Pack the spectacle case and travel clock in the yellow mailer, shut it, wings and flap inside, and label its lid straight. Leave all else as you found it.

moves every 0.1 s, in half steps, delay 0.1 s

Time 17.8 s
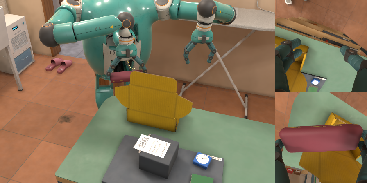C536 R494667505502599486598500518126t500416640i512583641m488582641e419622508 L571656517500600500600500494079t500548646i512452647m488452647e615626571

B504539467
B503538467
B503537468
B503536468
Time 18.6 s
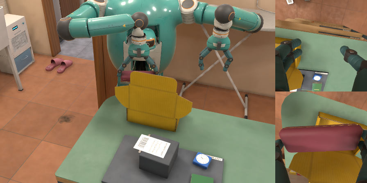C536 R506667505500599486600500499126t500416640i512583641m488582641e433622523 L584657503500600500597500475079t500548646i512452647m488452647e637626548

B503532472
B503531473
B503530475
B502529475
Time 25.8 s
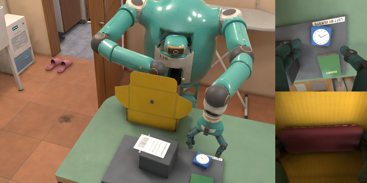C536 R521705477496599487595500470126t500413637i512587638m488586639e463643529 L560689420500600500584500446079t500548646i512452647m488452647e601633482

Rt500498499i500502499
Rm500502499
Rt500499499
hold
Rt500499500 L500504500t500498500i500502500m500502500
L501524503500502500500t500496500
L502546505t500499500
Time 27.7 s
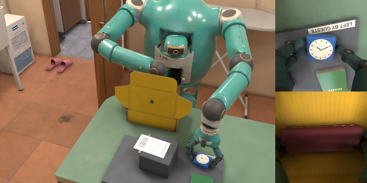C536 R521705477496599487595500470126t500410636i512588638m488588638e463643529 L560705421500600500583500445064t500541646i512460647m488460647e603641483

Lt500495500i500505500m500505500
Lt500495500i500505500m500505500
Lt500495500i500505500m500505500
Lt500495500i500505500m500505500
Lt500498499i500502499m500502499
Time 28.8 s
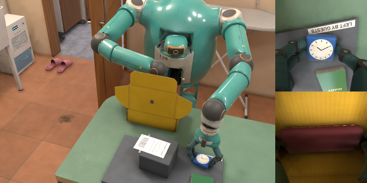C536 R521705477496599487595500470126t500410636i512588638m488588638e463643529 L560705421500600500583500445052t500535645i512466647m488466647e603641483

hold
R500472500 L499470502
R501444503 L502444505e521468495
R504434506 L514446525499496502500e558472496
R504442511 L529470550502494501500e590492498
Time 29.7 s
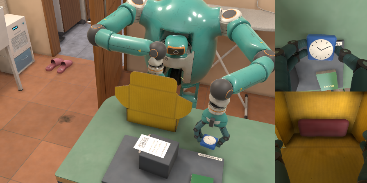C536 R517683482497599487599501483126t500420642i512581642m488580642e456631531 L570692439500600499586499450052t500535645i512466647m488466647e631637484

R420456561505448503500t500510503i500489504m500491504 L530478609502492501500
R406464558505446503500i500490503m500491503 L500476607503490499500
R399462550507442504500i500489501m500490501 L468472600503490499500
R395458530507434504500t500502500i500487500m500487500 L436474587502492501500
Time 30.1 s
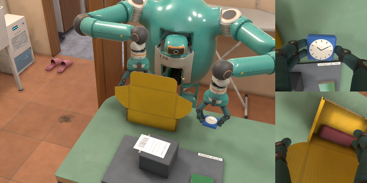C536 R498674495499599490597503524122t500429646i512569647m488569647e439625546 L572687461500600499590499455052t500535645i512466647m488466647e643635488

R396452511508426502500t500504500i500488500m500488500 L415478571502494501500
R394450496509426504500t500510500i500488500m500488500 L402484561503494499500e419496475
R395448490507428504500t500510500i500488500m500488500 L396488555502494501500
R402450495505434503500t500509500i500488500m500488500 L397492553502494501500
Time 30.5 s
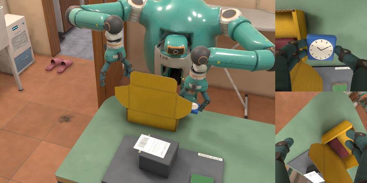C536 R476663495501600495571502570099t500438646i512554647m488555647e431621557 L552683476500600500591500460052t500535645i512466647m488466647e627635483

R409458503505440503500t500508500i500488500m500488500 L397496553500494500500
R422466508504444504500t500508500i500488500m500488500 L402500553500494500500
R439474510504446504500t500508500i500488500m500488500e491478522 L409502553499494502500
R465486507504464502500t500509500i500488500m500488500e495478515 L423504546501494503500
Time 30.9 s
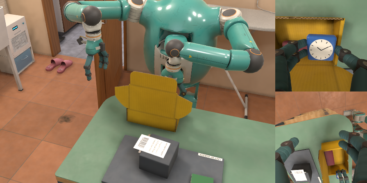C536 R459655496500600499536500593076t500447646i512540647m488541647e429617563 L531683488500600500593500464052t500535645i512466647m488466647e606636482

R487494503502484501500t500510500i500488500m500488500 L439504541502494501500
Rt500510500i500488500m500488500 L462502526500496500500
Rt500510500i500488500m500488500
Rt500511500i500495500m500494500
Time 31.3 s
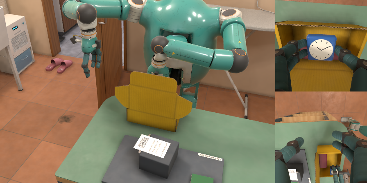C536 R457655497500600500530500596051t500458646i512526647m488527647e428616563 L522683494500600500594500467052t500535645i512466647m488466647e597636483

Rt500512500i500495500m500495500
Rt500512500i500497500m500496500
Rt500513500
Rt500503499i500497499m500497499
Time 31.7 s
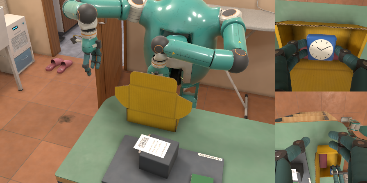C536 R457655497500600500530500596033t500472646i512522647m488522647e428616563 L523683494500600500594500467052t500535645i512466647m488466647e597637483

Rt500503500i500499500m500499500
Rt500503499i500499500m500499500 L500502500
Rt500502500i500501500m500500501 L502522496
Rt500502500i500499500m500499500 L504546493
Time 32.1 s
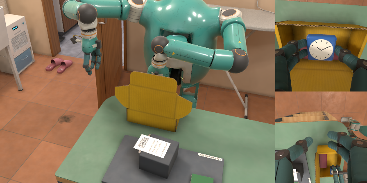C536 R457655497500600500530500596027t500476645i512521646m488521647e428616563 L523685493500600500594500467052t500535645i512466647m488466647e597638483

Rt500505499i500496499m500496499 L503560495
Rt500502500i500501500m500501500 L502562496e504526504
Ri500501500m500501500 L501560498500502500500
L499554497
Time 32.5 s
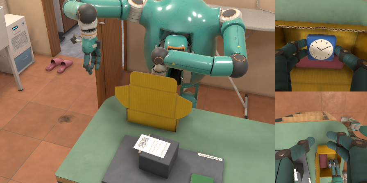C536 R457655497500600500530500596024t500478645i512520646m488520646e428615563 L523698492500600500594500466052t500535645i512466647m488466647e599644484

L499546497
L497530492t500492499i500506499
L499516493t500497500i500503500m500503500
Lt500501500i500499500m500499500
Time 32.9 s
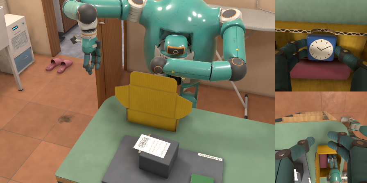C536 R457655497500600500530500596025t500478645i512521646m488521646e428616563 L523705491500600500594500466052t500535646i512466647m488466647e599648485

Lt500502500i500498500m500498500
Lt500503500i500497500m500497500
Lt500504500i500496500m500496500
L500500500t500506500i500494500m500494500
hold
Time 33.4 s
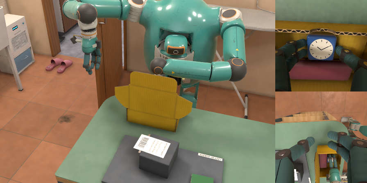C536 R457655497500600500530500596025t500478645i512521646m488521646e428615563 L523705491500600500594500466059t500539646i512462647m488463647e599648485

Lt500503500
hold
hold
hold
R545500473 L499468502
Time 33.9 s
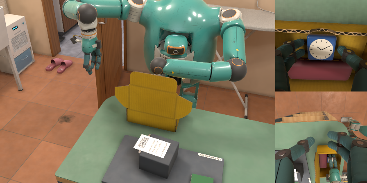C536 R457655497500600500530500595025t500478645i512521646m488521646e428616563 L523705491500600500594500466067t500542646i512458647m488459647e599648485

R591500447500502500500e544492430 L499436506
R609500438e557482421 L503412508
R601498441e559486427 L509402509500506500500t500496500i500504500m500504500
R584500453e556494438 L525398495500536500500t500488500i500512500m500512500
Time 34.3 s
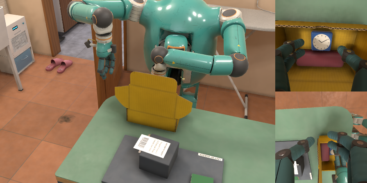C536 R477655485500600501530500595025t500478645i512521646m488521646e440613547 L523688493500600500593500464066t500542646i512459647m488459647e598639483

R565502463 L547402474500568500500t500488500e545428491
R538498479 L561400459502578501500t500488500i500512500m500512500e562418493
L568404454503578499500t500488500i500513500m500512500e565420499
L565404447500582500500t500496499i500503499m500503499e560424505
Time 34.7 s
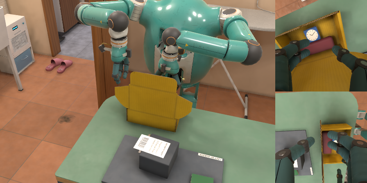C536 R487655480500600501531499595025t500478645i512521646m488521646e446613541 L536667485500600500563501422038t500528646i512472647m488472647e610623482

L557408439500586500500t500497500i500503500m500503500e552424513
L547438425500590500500t500498500i500502500m500502500e533454510
L537466413500590500500t500494499i500505499m500505499e516484504
L525494419498586499500t500499500i500501500m500501500e501506498
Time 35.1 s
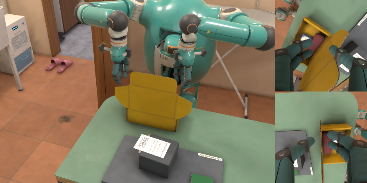C536 R486655480500600500531500595025t500478645i512521646m488521646e446613541 L546653469500600501503501400030t500524645i512476647m488476647e618612484

L514508433498576499500t500496499i500503499m500503499e495512497
L505506462498548499500t500500501i500501500m500501500
Lt500497500i500502500
Lt500495498i500504499m500504499
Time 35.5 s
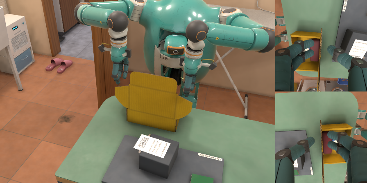C536 R486655480500600500530500595025t500478645i512521646m488521646e446613541 L548654460500600501467501406026t500521645i512479646m488478646e617614483

Lt500501500i500500501m500501500
R500506500t500504500i500497500m500496500 L500506500t500497501i500503501m500503501
R498528499497500501500t500505500i500496500m500495500 L504528497497502501500t500498501i500503501m500503501
R497550501 L506552496i500505500
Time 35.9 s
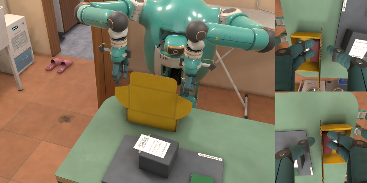C536 R486657480500600499530501595021t500481645i512519646m488518647e445614541 L548656460500600499466499406020t500518646i512481647m488481647e618615483

R497554501t500501500i500499500m500499500 L505558498t500499500i500502500m500501500
R498546499t500504499i500497499m500497499 L501548498t500495499i500504499m500503499
R501542498t500501500i500498500m500499500 L499544497t500499500i500501500m500503500
R500540500t500503499m500497499 L500542500t500497499i500503499m500503499
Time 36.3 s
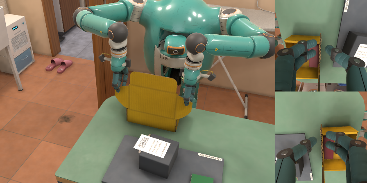C536 R486668480500600499531501595014t500484645i512516646m488515646e444620542 L548668459500600499466499406013t500515645i512485646m488484646e620621483

R500526500t500502501i500499501m500498501 L500526500t500498500i500503500m500502500
Rt500504501i500496501m500496501 Lt500496500i500505500m500504500
hold
Rt500505500i500495500m500495500 Lt500496500i500504500m500504500
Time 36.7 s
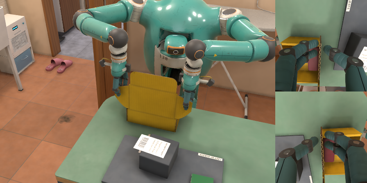C536 R486671480500600499530501595009t500487646i512513647m488513647e443621542 L548671459499600499466499406007t500512645i512489646m488487646e620623482

Rt500506500i500494500m500494500 Lt500496500i500505500m500504500
Rt500506500i500494500m500494500 L500500500t500496500i500505500m500504500
Rt500505500i500494500m500494500 Lt500496500i500505500m500504500
Rt500503498i500497498m500496498 Lt500501500i500500499m500504500
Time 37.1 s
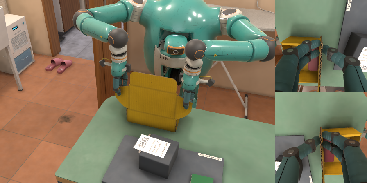C536 R486671480500600499530501595000t500492647i512508648m488508648e443621542 L548671460499600499466499406000t500509646i512492647m488491647e620623482

Rt500509495i500493496m500492496 Lt500498499i500503499m500501500
Rt500515491i500490494m500488493 Lt500492496i500507497m500505498
Rt500517491i500489495m500487494 Lt500485493i500512495m500509495
R502498501499504502500i500489495 L500500500500498500500t500484492i500513494m500511494
R504498506499522502500 L503500508500478500500m500511495
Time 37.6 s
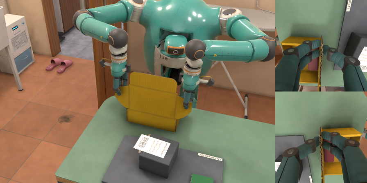C536 R486671480500600499531501595000t500493645i512508646m488507647e443621542 L548671460500600499466499406000t500508645i512493647m488492646e620623482

R506498514500542500500 L504500515500458500500
R510500516499552497500m500487494e494492508 L502500519500448500500e508492502
R511500514498554499500 L499500520500446500500
R513500513500554500500 L496500521500446500500
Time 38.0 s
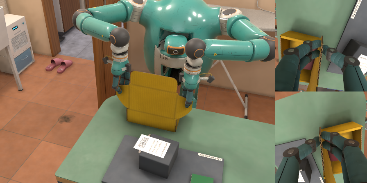C536 R487671483499600499558501581000t500493645i512507646m488508647e442620543 L549671462500600499496499400000t500508645i512494646m488492646e622622483

R516500513500554500500 L495500520501446503500
R517498511501556498500 L493500519501446503500
R520498510501556498500 L491500518500444500500
R521498508500554500500 L488500519500446500500
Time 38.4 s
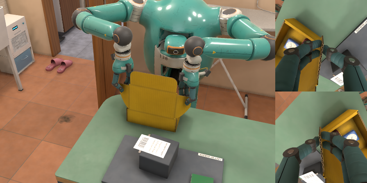C536 R490671486499600499586501552000t500493645i512507646m488508647e442620543 L549671466500600499536499407000t500508645i512494646m488492646e622622483

R520498505498554499500 L487500518500446500500
R521498504498554499500e507490495 L486500515502446501500e491492500
R521498502500552500500t500512494i500493497m500490495 L484500514502448501500t500489495i500508497m500509496
R524498501500536500500t500504498i500497499m500497499 L484500514500462500500t500496498i500503499m500503499
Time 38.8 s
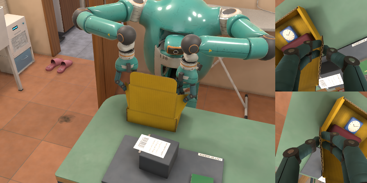C536 R494671487499600499599501514000t500493645i512507646m488508647e444619542 L546671470500600499570499428000t500508645i512494646m488492646e621621483

R524500501501520498500t500499500i500501500m500501500 L483500516500478500500t500501500i500499500m500499500
R525500499499514497500t500498500i500502500m500503500 L481500515500488500500t500502500i500498500m500497500
R526500497500512500500t500498499i500503499m500505500 L479500514500490500500t500502499i500497499m500496500
R524500496500510500500t500498499i500504499m500506500 L479502512500490500500t500503499i500496499m500494500
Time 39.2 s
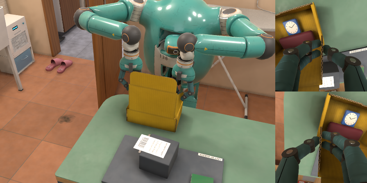C536 R498671487499600499600501497003t500489646i512509646m488508646e446619540 L543671473500600499581499441003t500512646i512492647m488491646e617621482

R523500494500510500500t500495499i500507500m500507500 L478502509500488500500t500505499i500493500m500494500
R521498493500510500500t500495499 L479500507499488502500t500505500
R519498494500508500500t500495499i500505501m500504500 L482500504499492502500t500505500i500494501m500496501
R497498501500490500500t500491499i500509501m500508501 L504498497500510500500t500509499i500491500m500492500
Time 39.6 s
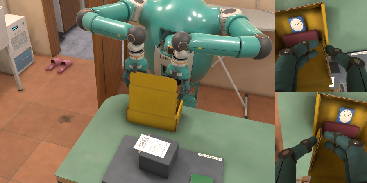C536 R503671486499600500599501489017t500480646i512515646m488515646e449619537 L539671475500600499585499448016t500519646i512486646m488485646e614621482

R476494508500472500500m500507500 L524494492500528500500t500509499i500492500
R467484508500464500500t500494499i500506500m500506500 L530484488500536500500m500494500
R473478504500466500500 L526478488500536500500
R484484501500478500500t500500499 L513484491500522500500
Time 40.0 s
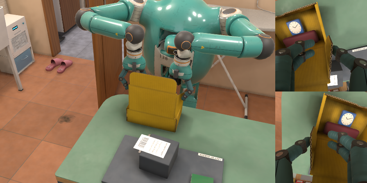C536 R498669487499600499600501508033t500472645i512522647m488522647e445618540 L543669473500600499574499432033t500528645i512478646m488478646e618620483

Rt500503500 L504494496t500497500
Rt500504501 Lt500496501
Rt500504501
Rt500504501 Lt500496500
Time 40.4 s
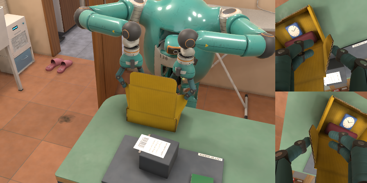C536 R497667487499600499599501515032t500474645i512523646m488523647e445618541 L544667472500600499569499428032t500527645i512477646m488477646e619620483

Rt500503500 Lt500497500
Rt500503500 Lt500497500
hold
hold
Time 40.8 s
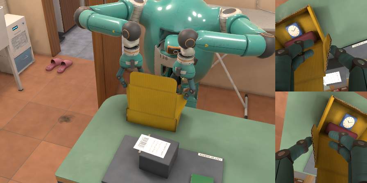C536 R497667487499600499599501515030t500476646i512523646m488523647e445618541 L544667472500600499569499428030t500524646i512477646m488477646e619620483

hold
Rt500501499
R500494500t500499499i500502500m500502500 L500494500t500501499i500498500m500497500
R499464502501496498500t500498499 L500466500502504501500t500502499
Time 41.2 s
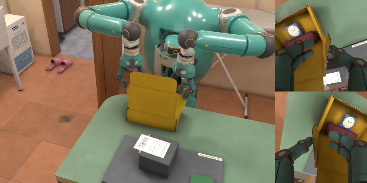C536 R497667487499600499599501515029t500476645i512523646m488523647e445618541 L544667472500600499569499428030t500524646i512477646m488477646e619619483

R494434504500496496500t500496500i500504500m500504500e500464509 L500436500504504500500t500500499i500500501m500500501
R485442508505510482500t500487500i500511500m500511500 L501434503514488503500t500499500i500501500m500501500
R471468512512528468500t500480500i500519500m500519500 L499452506524468505500
R457494514516538459500t500481500i500518500m500518500 L496460507532456507500
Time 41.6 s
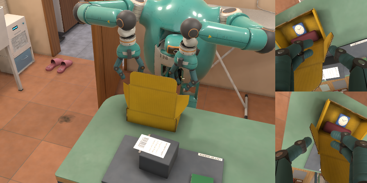C536 R494656489512599503599488507050t500466645i512532647m488532647e442614545 L544655473497600509576508435030t500524645i512477647m488476647e618615483

R450498515516540459500t500488500i500513500 L494454508534452508500e502488501
R450502511514540458500 L491450509537452507500e504486502
R456502503515540456500 L492450507537452507500
R463504488517540457500 L489452499534452508500
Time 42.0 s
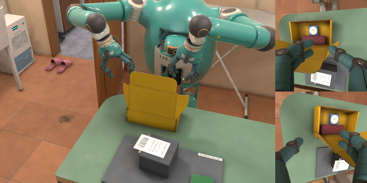C536 R485656491544590506588459475073t500454645i512545647m488544647e432621555 L542644475485594532592525470029t500524645i512477647m488477647e618613484

R471502477517542457500m500501500 L489458490534452508500
R478504469515542456500e489528517 L488468485537452507500
R479504465514540458500 L487474482536452509500
R479504467514540458500 L484480479534452508500
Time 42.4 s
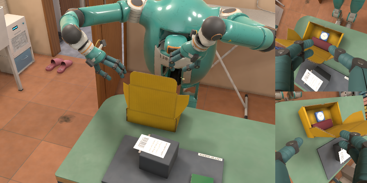C536 R480656485571571497558440446074t500454645i512545647m488545647e429627559 L539636473466582546594532512029t500524645i512477647m488477647e619613484

R479510471517540457500 L486496475535450506500
R479506478517542457500 L483502476534452508500
R483504489515538461500 L484508479534452508500
R490504497507524477500 L484516483534452508500
